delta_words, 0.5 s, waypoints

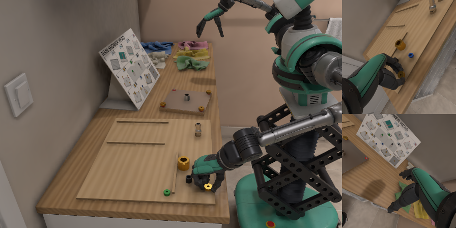R 191 386 1502, 0 100 0, -100 0 10, 96, tips 15 -12 123, 21 106 124, 4 106 125, -13 107 122, -28 104 102. L 91 602 641, 0 100 0, 83 0 -56, 17, tips 16 -30 124, 24 -62 126, 7 -61 125, -10 -40 59, -21 -40 54. Base. Camera 625, -1 49 87, 100 3 0

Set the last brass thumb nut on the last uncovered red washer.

R right 0 L left 4 up 42 away 37 ccw 4 close 15t501485496i499508498m500508497r500499497l500499497 B500500500
